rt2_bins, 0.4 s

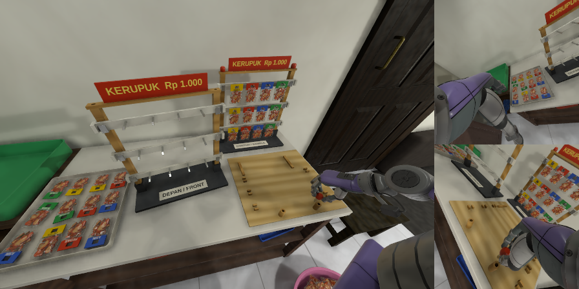R 213 -502 806, 5 0 -100, 99 12 5, 13, tips 15 30 124, 22 60 125, 4 57 125, -13 54 122. L 356 343 1140, 0 0 -100, -100 0 0, 96, tips 15 12 123, 21 -106 124, 4 -106 125, -13 -107 122. Base. Head -32 40. Camera 172 -45 1276, 65 -41 -64, -53 -85 0

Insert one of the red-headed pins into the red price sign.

0 163 150 179 128 128 128 255 128 128 128 128 128 128 128 128 128 128 128 128 128 128 128 128 128 128 0 128 128 128 128 128 128 128 128 128 128 128 128 128 128 128 128 128
